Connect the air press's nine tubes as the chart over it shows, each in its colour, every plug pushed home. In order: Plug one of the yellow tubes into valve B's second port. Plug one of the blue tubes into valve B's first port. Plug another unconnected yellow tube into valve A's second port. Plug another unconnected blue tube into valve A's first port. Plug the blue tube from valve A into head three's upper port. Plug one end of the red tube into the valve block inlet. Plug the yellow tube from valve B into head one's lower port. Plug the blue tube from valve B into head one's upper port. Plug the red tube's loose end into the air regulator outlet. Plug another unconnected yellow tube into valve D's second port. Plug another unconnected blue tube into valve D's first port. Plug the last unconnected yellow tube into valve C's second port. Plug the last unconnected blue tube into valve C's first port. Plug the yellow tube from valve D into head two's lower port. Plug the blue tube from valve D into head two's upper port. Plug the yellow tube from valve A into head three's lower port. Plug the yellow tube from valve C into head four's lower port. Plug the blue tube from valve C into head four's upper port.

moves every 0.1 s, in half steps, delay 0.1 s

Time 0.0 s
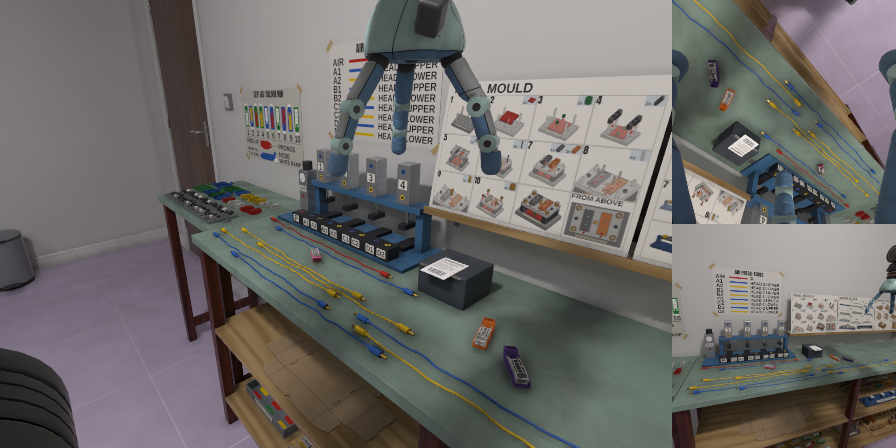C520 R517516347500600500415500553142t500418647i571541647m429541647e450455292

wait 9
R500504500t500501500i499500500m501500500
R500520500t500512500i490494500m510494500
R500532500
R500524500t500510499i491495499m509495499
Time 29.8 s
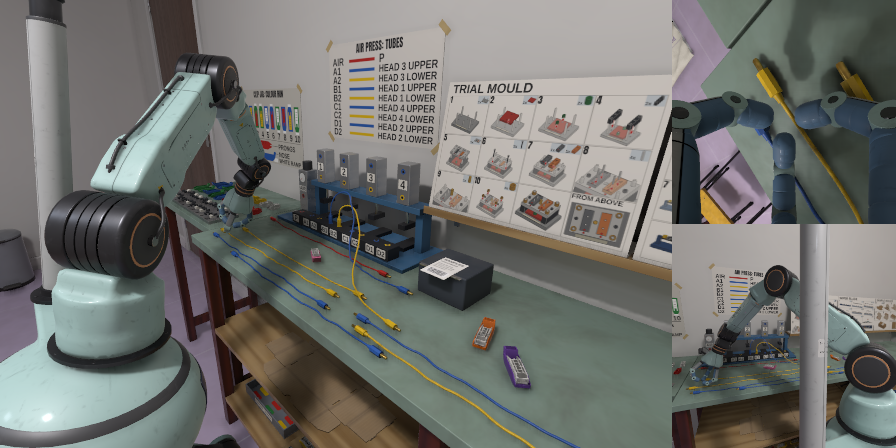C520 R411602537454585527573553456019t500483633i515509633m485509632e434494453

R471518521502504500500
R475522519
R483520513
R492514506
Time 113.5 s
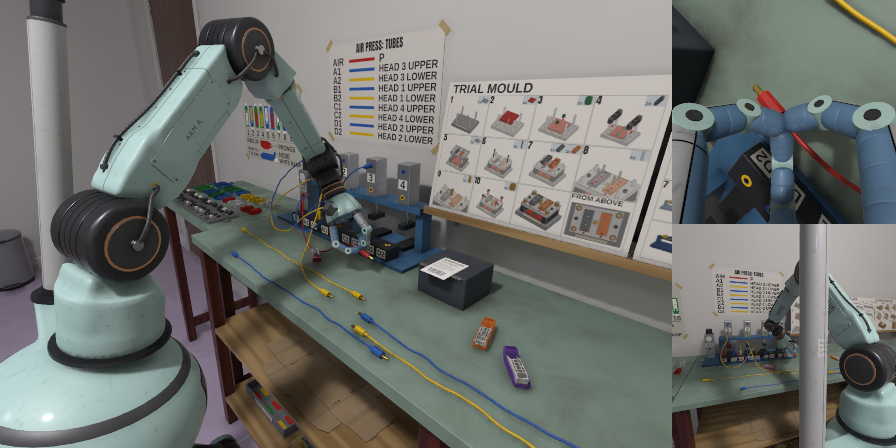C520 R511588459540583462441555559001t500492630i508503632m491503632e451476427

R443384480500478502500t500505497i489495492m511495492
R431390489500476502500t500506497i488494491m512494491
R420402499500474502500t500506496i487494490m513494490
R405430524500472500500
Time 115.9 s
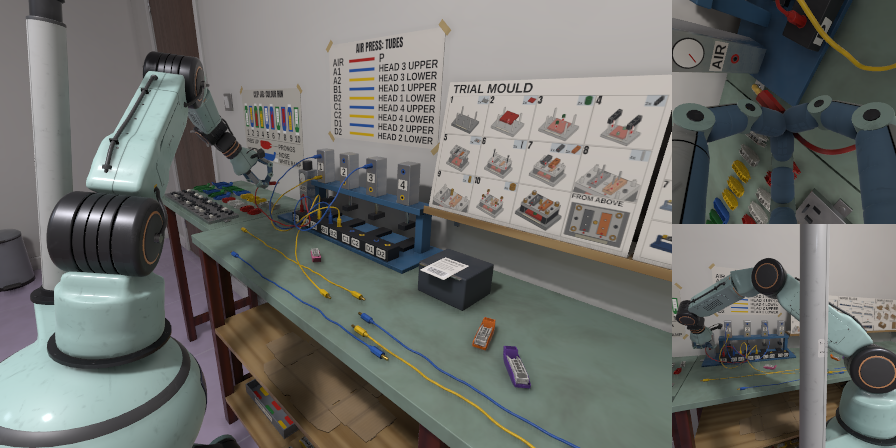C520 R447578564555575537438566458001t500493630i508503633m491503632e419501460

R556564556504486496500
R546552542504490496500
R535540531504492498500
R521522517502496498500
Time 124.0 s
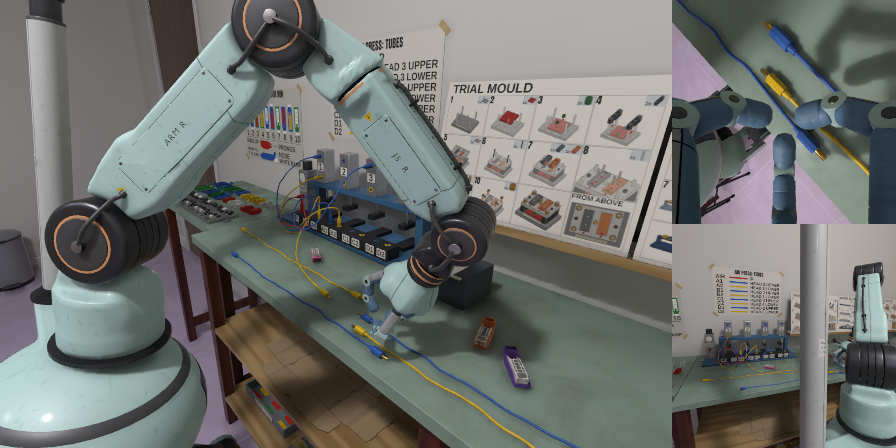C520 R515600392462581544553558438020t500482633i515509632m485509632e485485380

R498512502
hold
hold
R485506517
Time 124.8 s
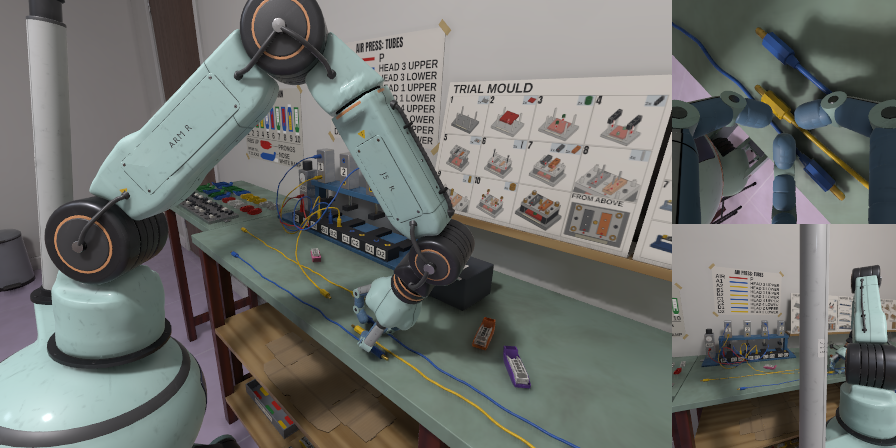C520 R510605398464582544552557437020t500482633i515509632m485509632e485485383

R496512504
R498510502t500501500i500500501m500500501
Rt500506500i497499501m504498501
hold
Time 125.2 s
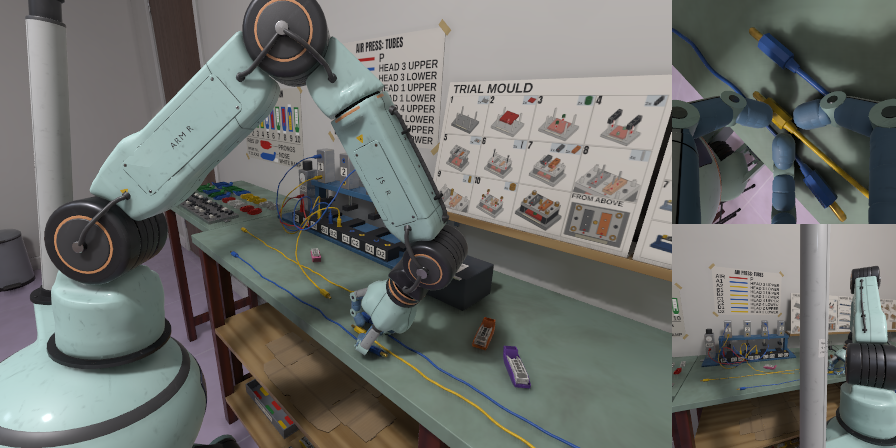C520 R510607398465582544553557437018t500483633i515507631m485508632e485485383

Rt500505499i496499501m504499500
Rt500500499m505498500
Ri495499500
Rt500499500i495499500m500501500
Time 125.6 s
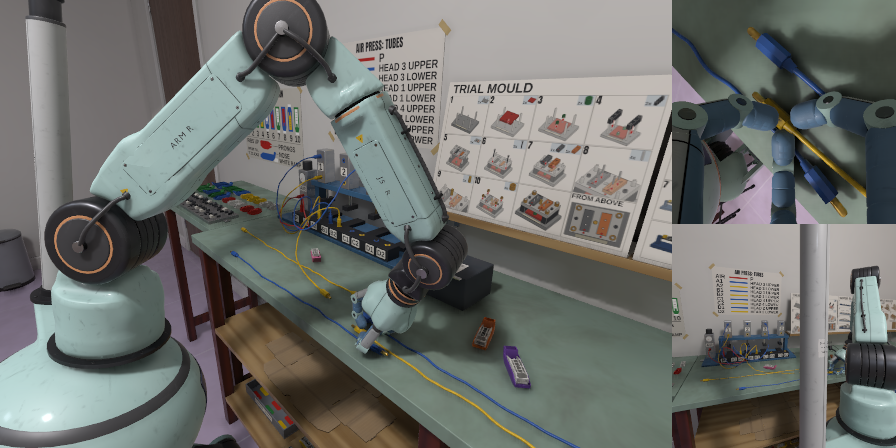C520 R510607398465582544553557437011t500486632i513506633m489506633e485485383

Ri495499500
Ri495499500
Ri495499500
Ri494499500
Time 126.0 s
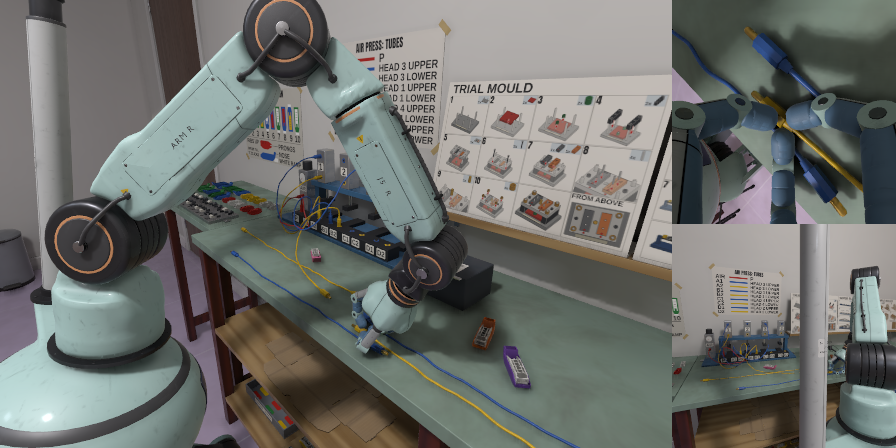C520 R510607398465582544553557437009t500486632i511504633m489506632e485485383

Rt500502499i496500497m503499499
Rt500504498i494499496m505498498
R496502500
R496496502
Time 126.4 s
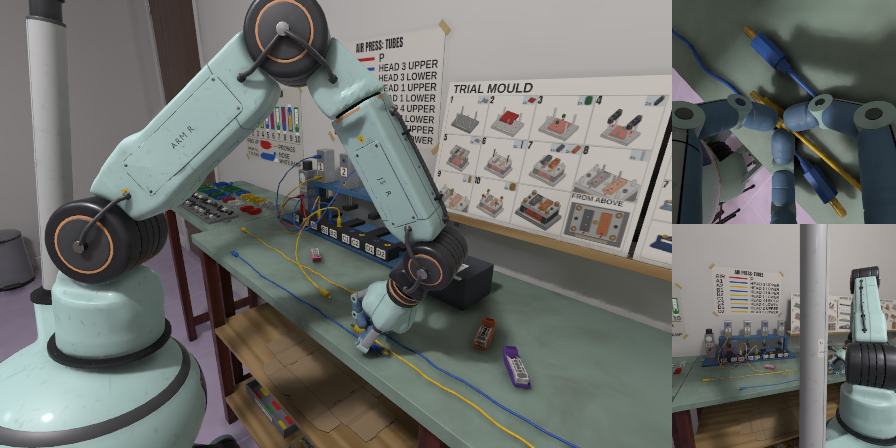C520 R510607398464582544553557437007t500488631i510503632m490505632e485485383

R496482502i494499496m505498497
R498464500t500502499i493498496m506497496
R500462500t500503499i493498495
Ri492498495m507497496
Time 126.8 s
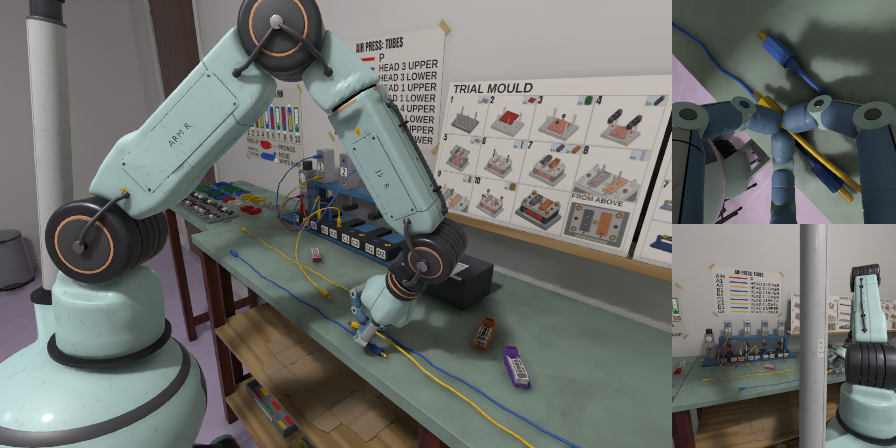C520 R510601399464582544552557437003t500490630i508502632m490504631e481481383

R500496500t500503499i491497495m508497495
Rt500503499i491497494m509497495
Ri490497494
R500486500
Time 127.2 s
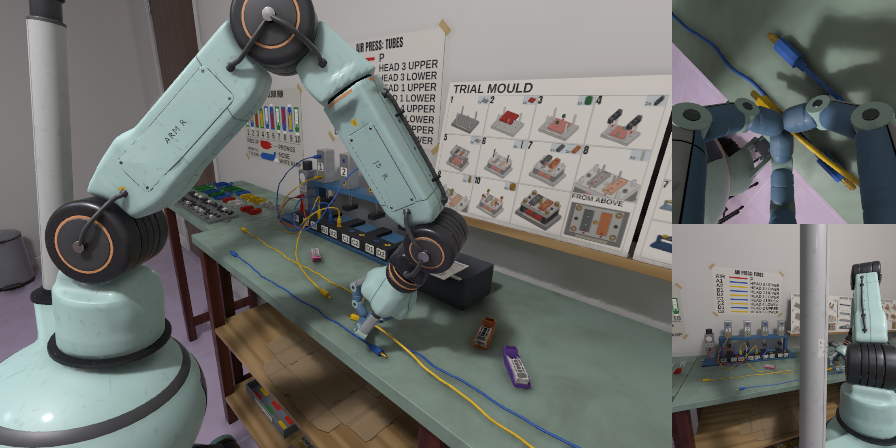C520 R510600399464582544552557437002t500491630i508502632m490504632e481481383

R498462502502496496500t500503498i490496493m509496494
R488436512506490488500t500504498m510496494
R473414529513482479500
R454414552519474471500
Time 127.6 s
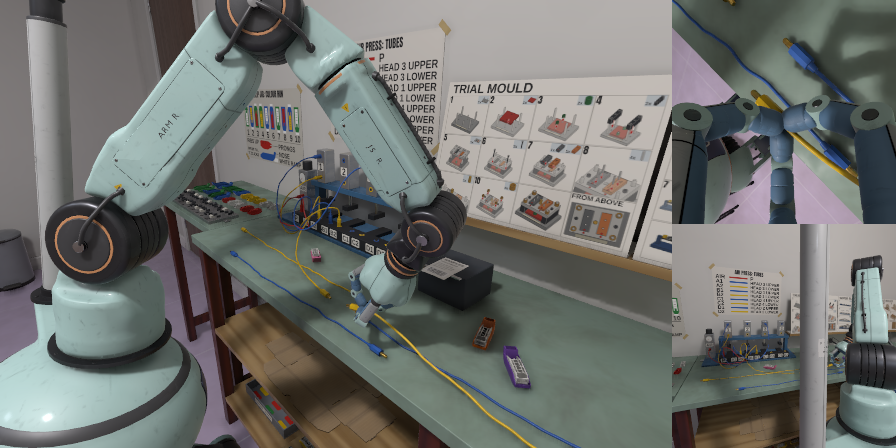C520 R508590401467583545559556442002t500492630i508502633m491503632e470472385

R435438573523466463500t500505497i488495491m511496492
R425464583524462457500t500506497i487495491m512495491
R425486585522462455500t500507496i486494489m513494490
R431500585520462453500i485494489
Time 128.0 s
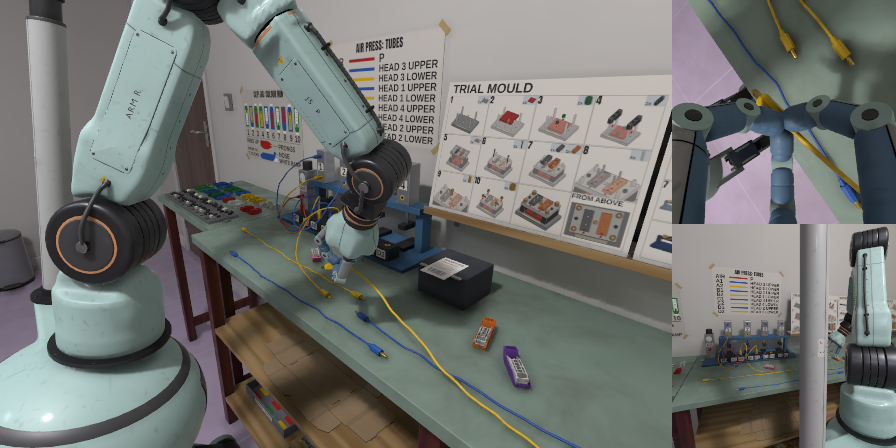C520 R494579417479583551586541469001t500492631i508502633m491504633e448461390

R437504587520460453500m514494490
R454502588516462453500
R474496595514462449500
R502488596514460449500
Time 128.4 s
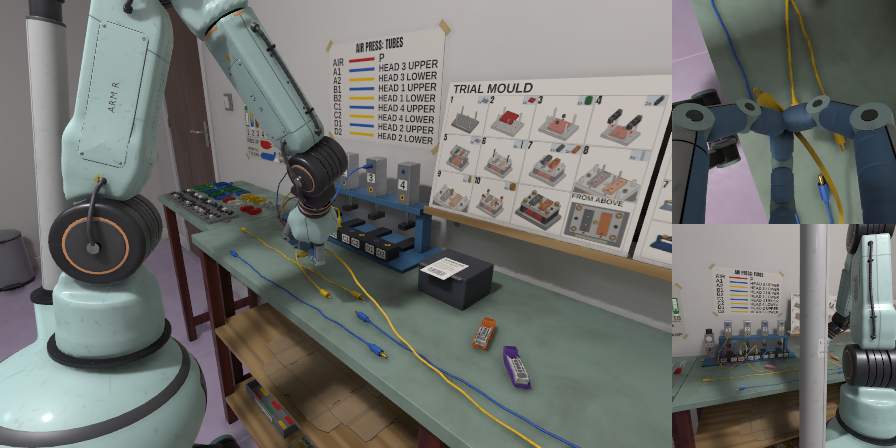C520 R482579436493582557600508500001t500492631i508503633m491503633e436457392

R534482591512462449500
R561476580508464450500
R579472569506462448500
R593472560504462448500
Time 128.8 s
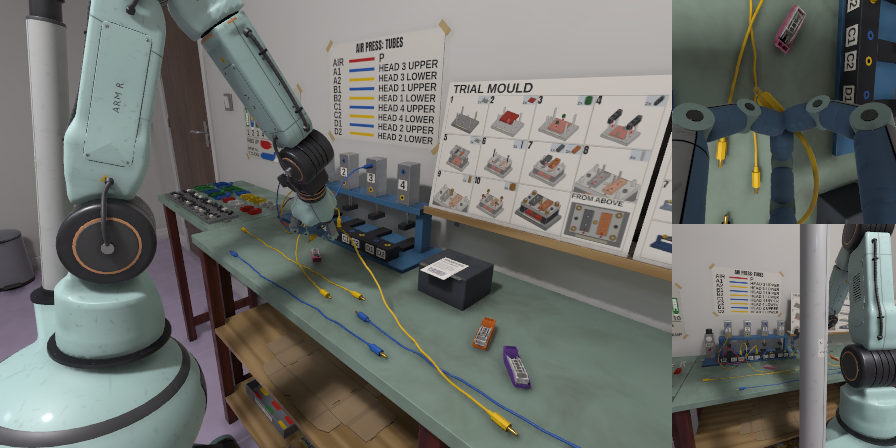C520 R491574455506578562591470528001t500492631i508503633m491503633e439458395

R607476560502464446500
R611490562500468448500
R615508563496468452500
R603530560494474460500
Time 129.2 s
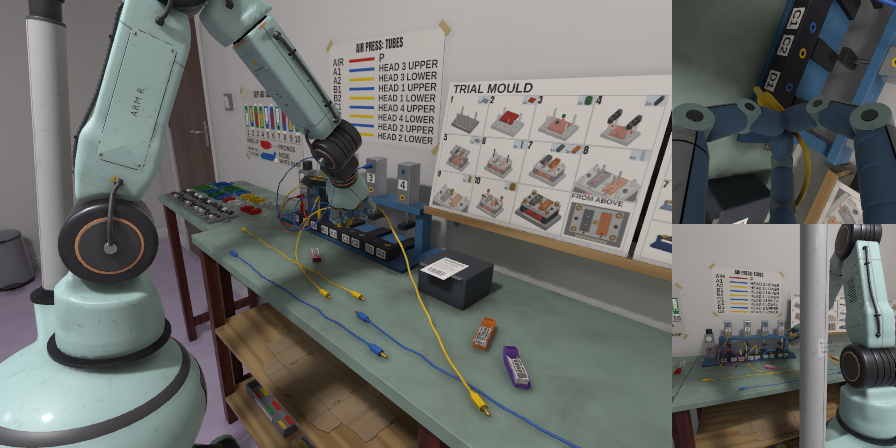C520 R514570468518573566562440550001t500492631i508503633m491503633e451464402

R582552549497480468500
R559560536497486476500
R539556524497492484500
R521540513500496490500
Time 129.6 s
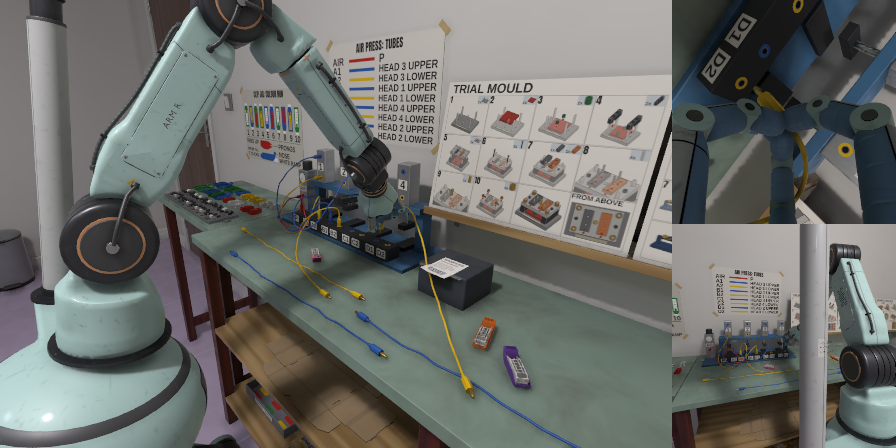C520 R530580478523571566540431560001t500492631i508503633m491503633e464474410

R508518506
Rt500506496i487494490m512495491
Rt500504498i488495492m510496493
hold
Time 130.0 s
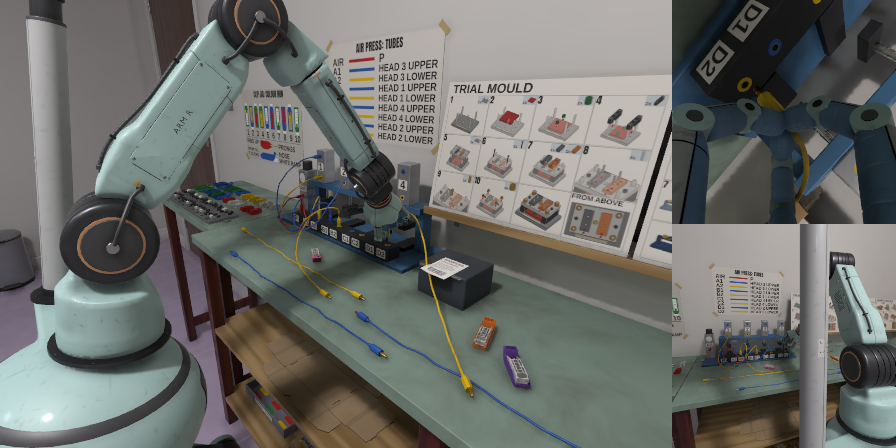C520 R532584479525571566538430561001t500492631i508503633m491503633e466476411

R502504500498500498500
R500506498496500496500t500505497m511496492
R500506498494500494500
R500508498492500494500
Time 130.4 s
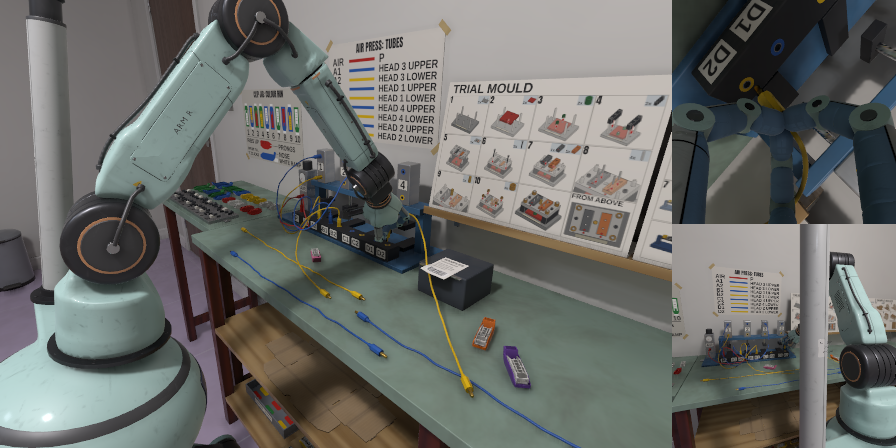C520 R532585479526572565536431562001t500492631i508503634m491503633e465475411

R500510500494500496500
R500510500
R500510500498500500500
R500510500
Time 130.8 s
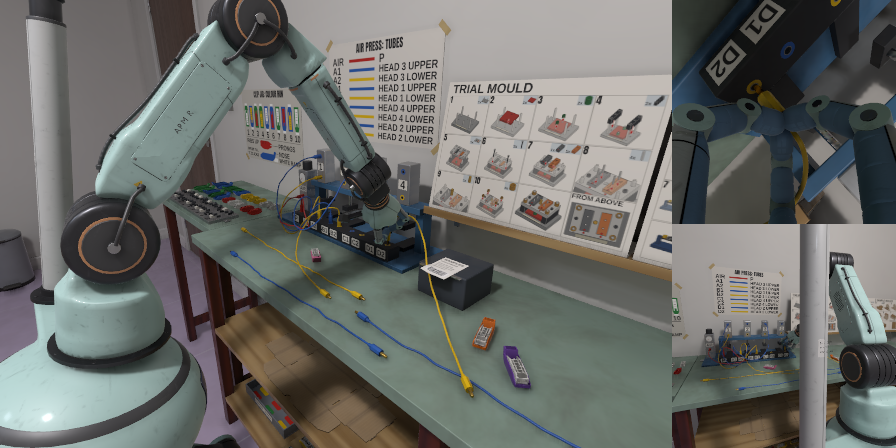C520 R532587479528573562535432565001t500492631i508503634m491503633e466476412

R500510500
R500512500t500505496i487494490m512495491
R500516500t500506496i486493489m513494490
R500516500t500507495i485492488m514493489
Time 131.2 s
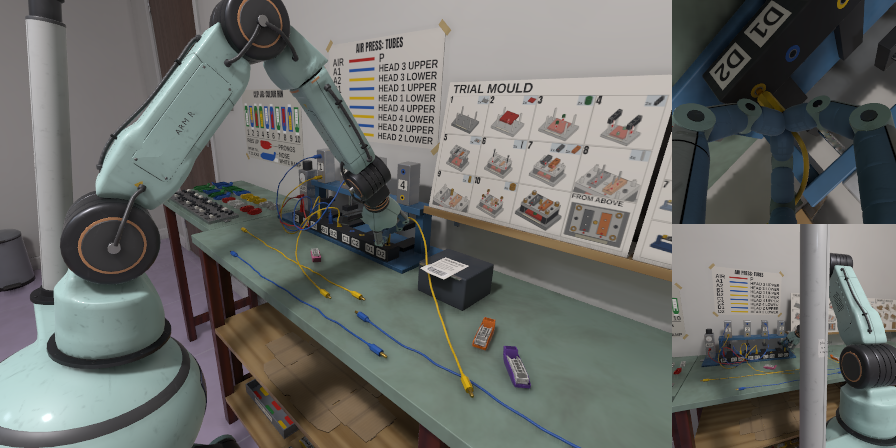C520 R532588479528573562535432565001t500493631i508503634m491504633e466477413

R500516500
R500520500
R500522500
R500522500
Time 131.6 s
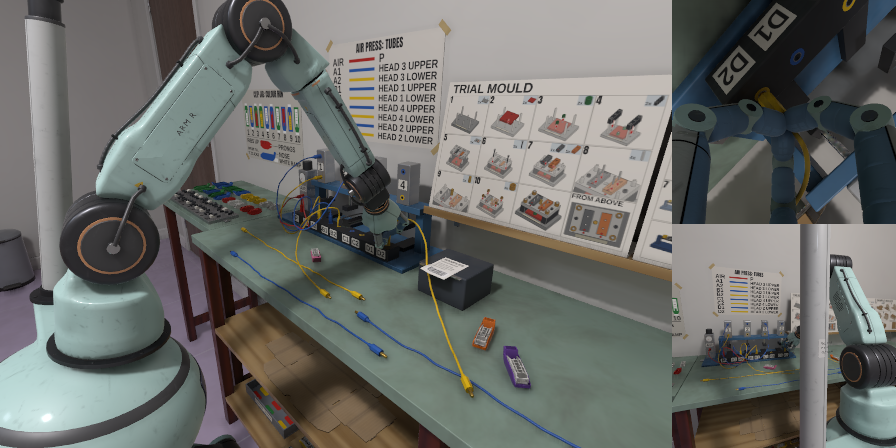C520 R532590479528573562534432565001t500493631i508504634m491504633e467478413

R500520500
Rm514492489
hold
hold
R502508500t500504497i486492490m513493491
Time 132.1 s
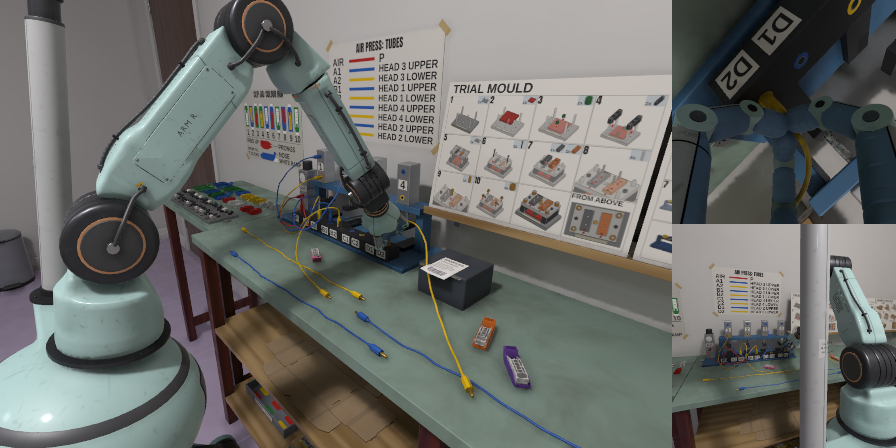C520 R532590479528573562534432564001t500494630i508505633m491505633e467478413

R502500500t500498499i494497494m505497495
R502498500t500491502i504502498m497502499
R502496500t500489502i507505499m494504499
R500492498i508506500m493505501
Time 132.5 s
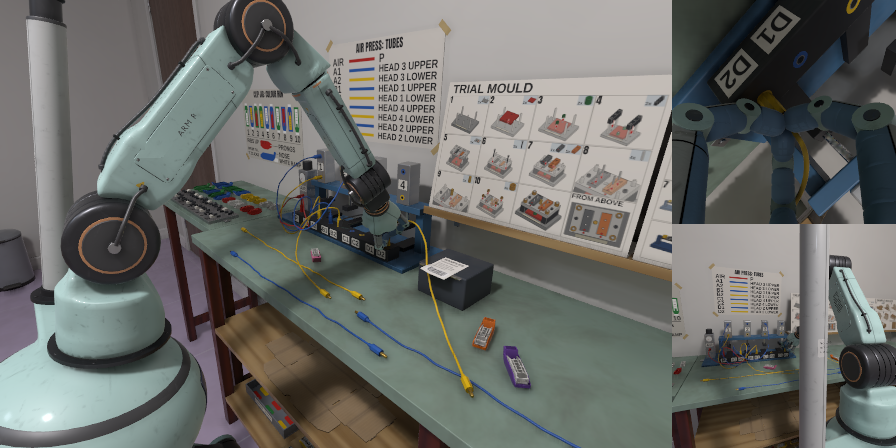C520 R532590479528574562535432565006t500488631i509505632m490505632e467478413

R498488496i505503501m493505501
R493478484
R487464467502502502500
R480448453504508512500
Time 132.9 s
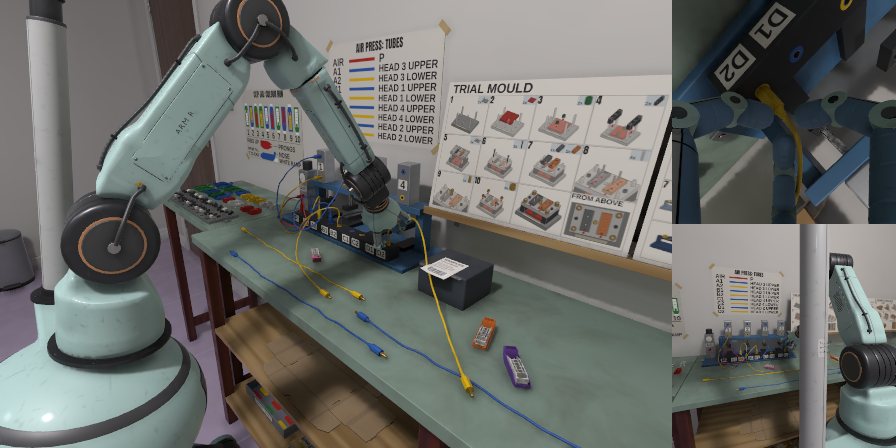C520 R530585475528573562535432564021t500482632i515509632m483510632e464474410

R476440443507518526500m501500500
R477452429510526538500m502499500
R483470421512532544500m502498500
R489490420510536550500
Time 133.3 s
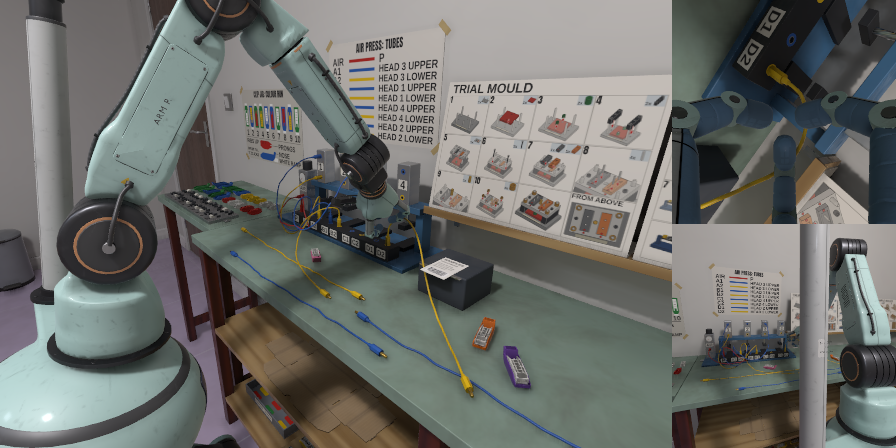C520 R526575462522574563557438553020t500482633i516509632m484510633e456466401

R491502420508538554500
R491510424504538554500
R493514430502536554500
R495516434500536554500
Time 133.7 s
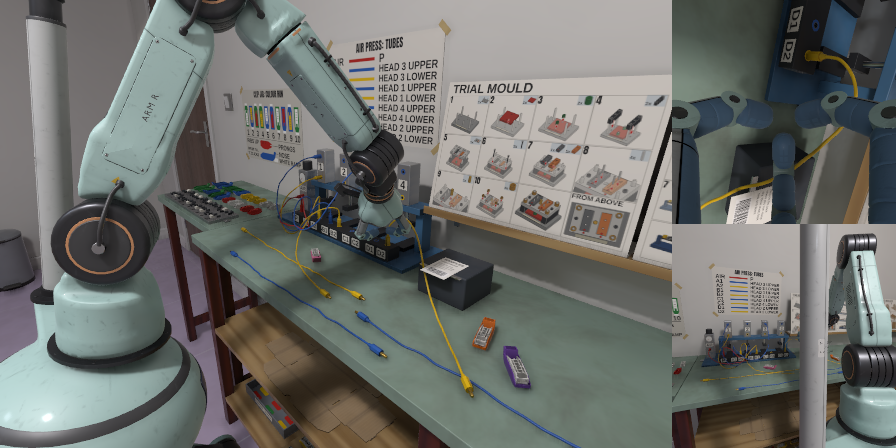C520 R523576446511577563589464529019t500482633i516509632m485509632e458466396

R497516438496538552500
R498516440494538552500
R496518440492538550500
R498518440490538550500
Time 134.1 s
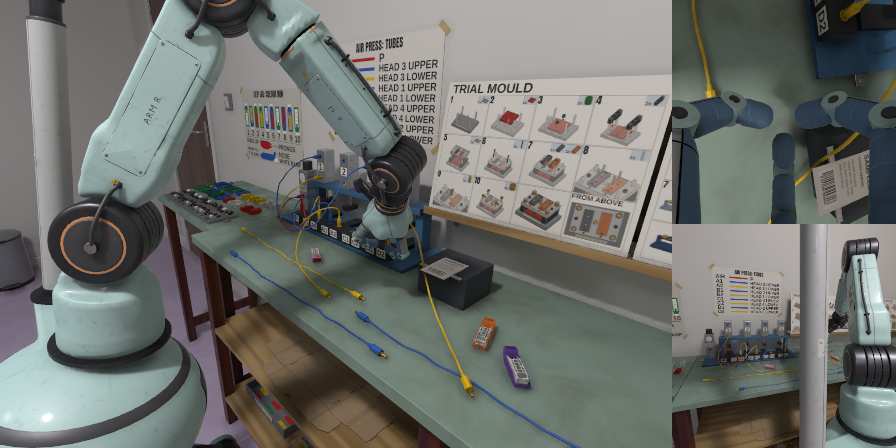C520 R522579432497580560600503501019t500482633i516509632m485509632e464469392

R496518442488538551500
R496520442486538549500
R496524442482538547500
R493532438480540549500
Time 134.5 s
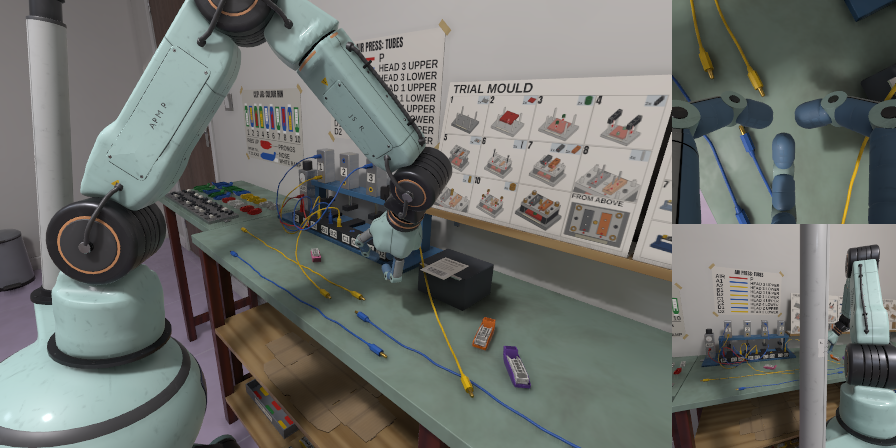C520 R521583419484582555588537471019t500482633i516509632m485509632e471473389

R492538440480538547500
R488550444478536543500
R484560455478534539500
R483560475483524529500
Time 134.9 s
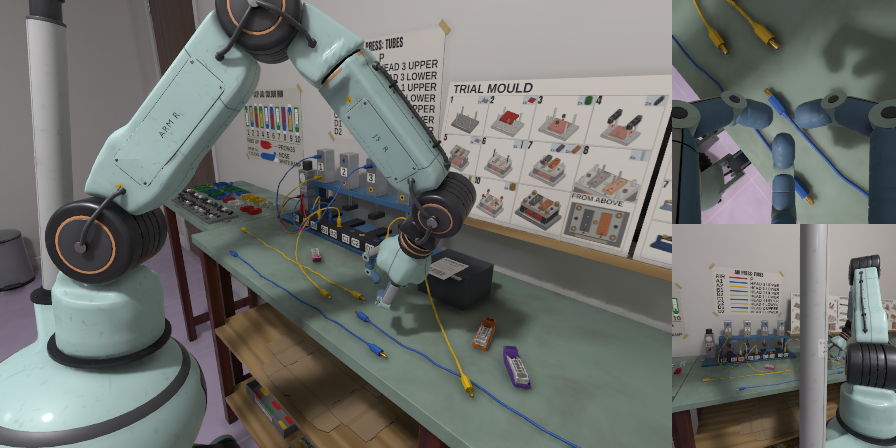C520 R518593406470582549558556442019t500482633i516509632m485509632e480480385

R486550495491512514500
R492530502496506506500
hold
hold
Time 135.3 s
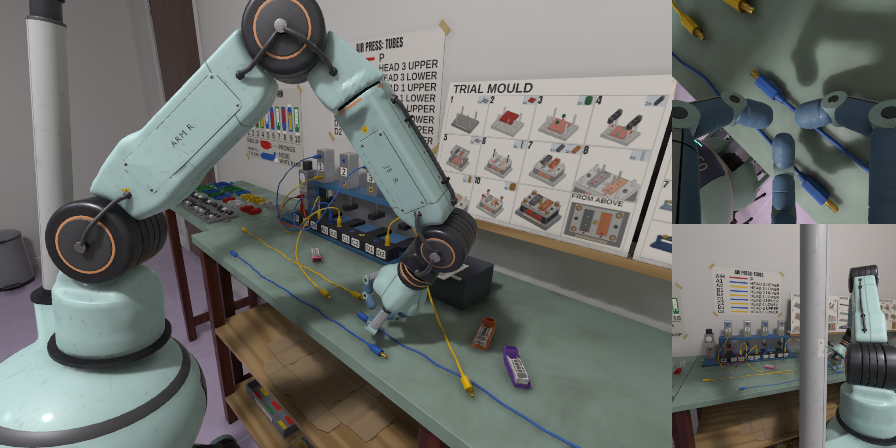C520 R516602404466581548546559433019t500482633i516509632m485509632e484484385

hold
R487510517498498498500
R475520531498498496500
R477520529
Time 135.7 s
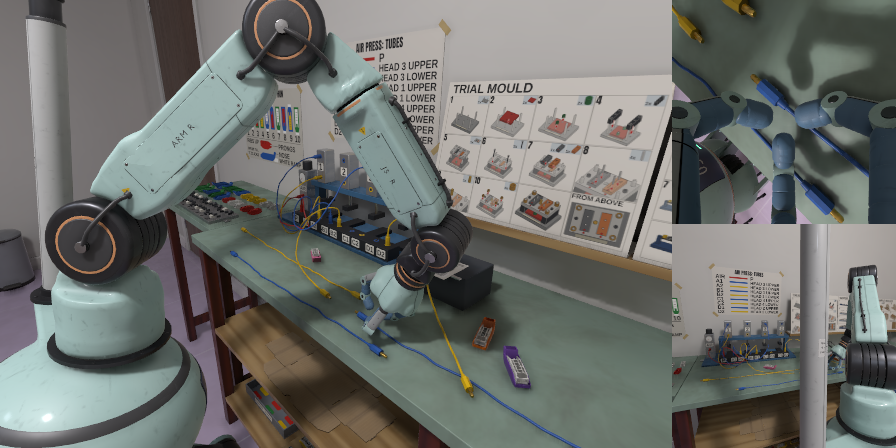C520 R513604407467582547547557433019t500482633i516509632m485509632e483484387

R485518519
R492514508
R498510502
R500506500
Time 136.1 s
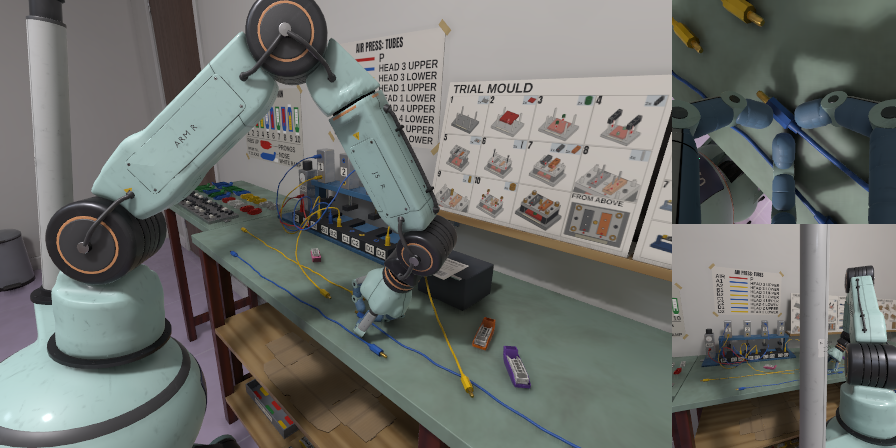C520 R511607410467582547548557433019t500482633i515508632m485509632e484484388

hold
Ri500502501
Rt500505500i496499501m504498500
hold
Rt500505500i495499500m505498500
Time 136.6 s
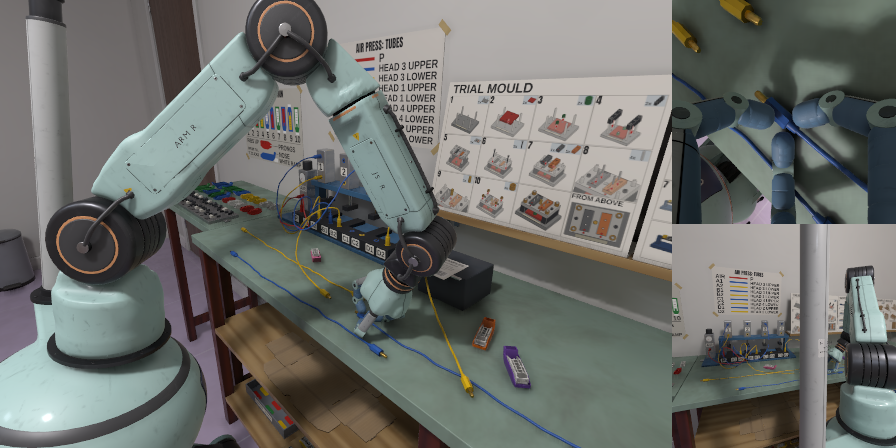C520 R511607410467582547548557433012t500486632i513506633m488506633e484484388

Rt500499500i495498500m505498500
Ri499500500m504498500
Rt500502499i496499498m503499498
Rt500504498i495499496m504498496
